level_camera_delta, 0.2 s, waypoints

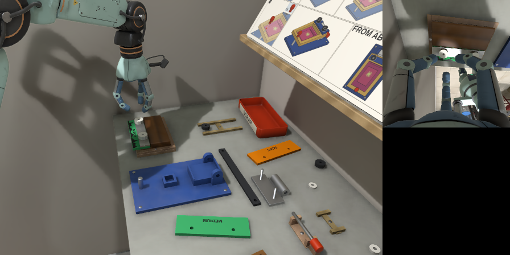R -158 424 802, 1 100 0, -16 0 -99, 42, tips 0 -29 147, 25 14 147, -25 14 147. Base. Camera 523, 0 53 85, 100 0 0

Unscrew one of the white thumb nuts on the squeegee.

R499506499500500500500t500500500i500500500m500500500 B500500500
